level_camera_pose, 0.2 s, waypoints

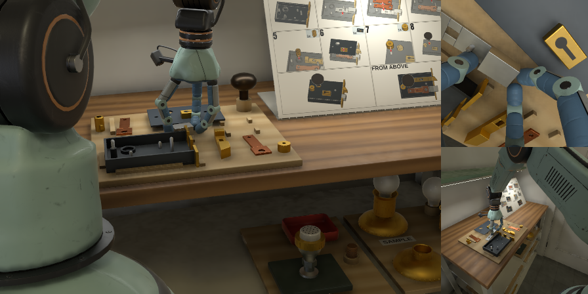R -61 395 1082, -6 100 -3, 90 7 44, 33, tips 0 -50 146, 10 6 146, -10 6 147. Base. Camera 424, -1 38 93, 100 3 0
R485599521494600497590507544033t500500500i500500500m500500500 B500500500

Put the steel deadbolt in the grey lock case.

R485599521494600497590507544017t500515501i495497499m505497499
